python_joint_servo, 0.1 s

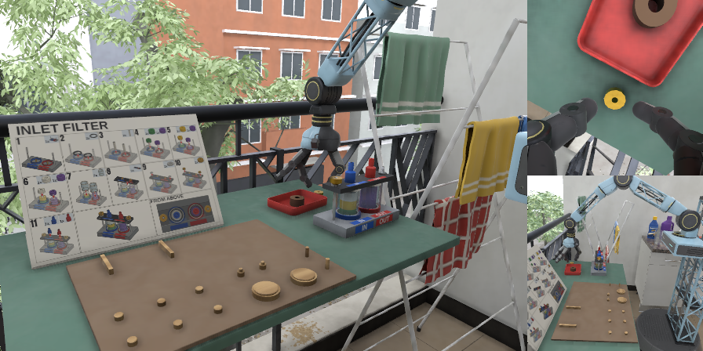R joints 7 60 8 78 -11 43 -32, 853 -29 48, -1 -1 -100, 79 61 -1, 42, tips 0 -33 176, 30 123 158, 0 32 178, -30 124 157. Torso joints 586. Base. Camera -64 698 386, 83 -48 -27, -50 -87 2
arm.servo_j([0.123, 1.053, 0.145, 1.360, -0.195, 0.749, -0.567])
arm.gripper.move(0.042)
arm.move_thumb(0.000, -0.033, 0.176)
arm.move_index(0.030, 0.123, 0.158)
arm.move_middle(0.000, 0.032, 0.178)
arm.move_ring(-0.030, 0.124, 0.157)
torso.move(0.586)
base.move(0.000, 0.000, 0.000)

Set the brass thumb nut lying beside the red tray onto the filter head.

arm.servo_j([0.122, 1.058, 0.144, 1.360, -0.196, 0.744, -0.566])
arm.gripper.move(0.041)
arm.move_index(0.030, 0.126, 0.156)
arm.move_ring(-0.030, 0.125, 0.157)
